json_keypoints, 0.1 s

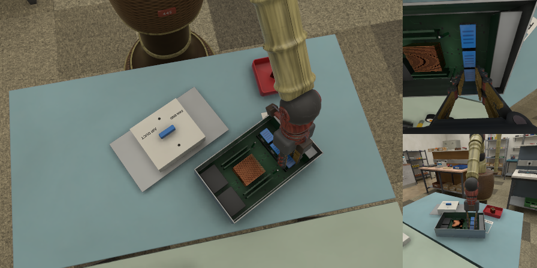R 769 212 50, 25 9 -96, -36 93 0, 27. Camera 873 -80 914, -27 8 -96, 28 96 1
{"arm": {"points": [740.0, 200.4, 165.9, 777.7, 189.8, 50.1, 761.1, 233.5, 50.1]}}

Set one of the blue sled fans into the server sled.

{"arm": {"points": [740.8, 199.8, 164.1, 779.7, 180.9, 48.0, 758.0, 237.9, 47.5]}}
